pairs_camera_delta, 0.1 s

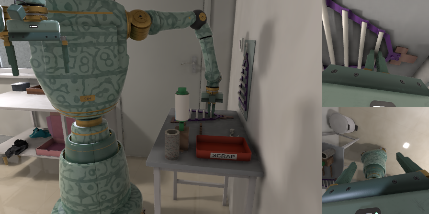R -313 -98 587, 1 95 30, -94 11 -33, 110. L 271 38 1211, 0 96 29, 98 5 -18, 8. Base. Camera 416, -1 -96 -30

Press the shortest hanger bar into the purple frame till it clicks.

R: position x=+0 y=+0 z=+0 | L: position x=+0 y=+0 z=+1 rotation rx=+0.0 ry=+0.0 rz=+0.1 grip=-8 | base forward=+0 left=+0 turn_left=+0.0
